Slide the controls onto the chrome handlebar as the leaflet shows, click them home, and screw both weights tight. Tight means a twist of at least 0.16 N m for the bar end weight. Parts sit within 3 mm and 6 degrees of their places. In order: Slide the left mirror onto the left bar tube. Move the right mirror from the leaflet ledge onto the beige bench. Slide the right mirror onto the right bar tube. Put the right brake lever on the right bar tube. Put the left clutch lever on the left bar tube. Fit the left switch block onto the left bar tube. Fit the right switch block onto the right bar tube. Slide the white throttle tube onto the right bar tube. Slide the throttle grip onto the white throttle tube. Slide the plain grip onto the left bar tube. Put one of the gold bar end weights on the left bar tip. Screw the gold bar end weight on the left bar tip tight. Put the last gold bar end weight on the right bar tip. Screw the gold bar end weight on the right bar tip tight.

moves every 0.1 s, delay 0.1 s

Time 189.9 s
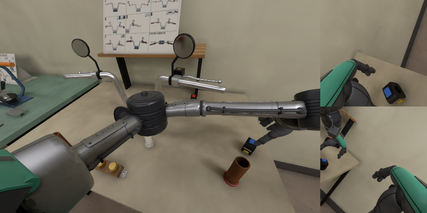C538 R633559252504589546508453588093t515493625i524600625m506601625r490540566l479539560e591525136 L586586313483597520424500435087t515504624i524403627m506401626r490459566l479461559e492545305 E526529

L498525503t500495500i500505499m500505500e496504501
L497533504t500495500i500504498m500505500e495510501
L497535504t500496500m500505500
L497532504500499500500t500494500i500494499r500500499
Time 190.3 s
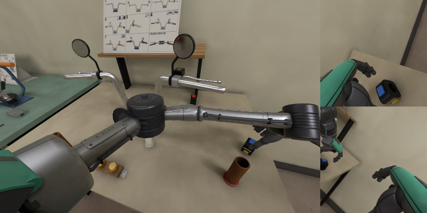C538 R633559252504589546508454588093t515493625i524600625m506601625r490540566l479539560e591525136 L585596314483596520424500435076t515499624i524409626m506407625r490459566l479461559e491547306 E526529

L498524503t501480499i500503501m500510499r500500497l500500498
L498513501t500494500i500505500m500503499r500500499l501500500
L499504500t500505500i500504499m500498500r500500501l500500501
Lt499512500i500500499
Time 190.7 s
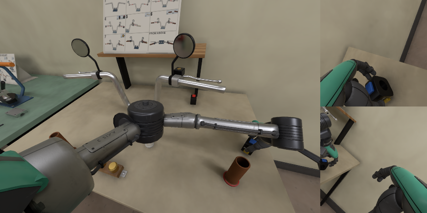C538 R633559252504589546508453588093t515493625i524600625m506601625r490540566l479539560e591525136 L585604315483596520424500435063t515489624i524411626m506413625r490459565l479461559e490552305 E526529

L500500500t500507500
Lt500497500i500504500m500503500
Li500506500m500505500
Lt500495500i500506500m500505500
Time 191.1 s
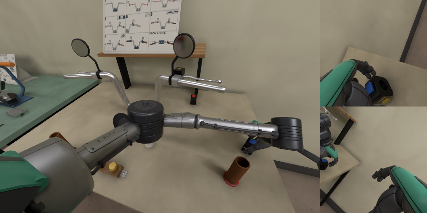C538 R633559252504589546508453588093t515493625i524600625m506601625r490540566l479539560e591525136 L585605315483596520424500435065t515493624i524414625m506413625r490459566l479461560e490552305 E526529

Lt500496500i500506500m500505500
Lt500496500i500505500m500505500
Lt500496500i500505500m500505500
Lt500496500i500505500m500505500
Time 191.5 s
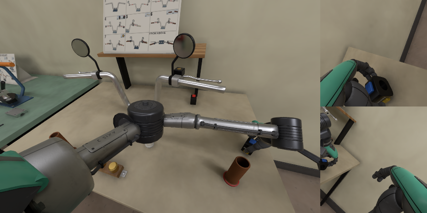C538 R633559252504589546508453588093t515493625i524600625m506601625r490540566l479539560e591525136 L585604315483596520424500435055t515489624i524420625m506418625r490459566l479461560e490552305 E526529

Lt500496500i500505500m500505500
Lt500496500i500505500m500505500
Lt500501500i500499500m500505500
Lt500495500i500502500m500502500
Lt501481497i499508499m500507498r500500497l500500498
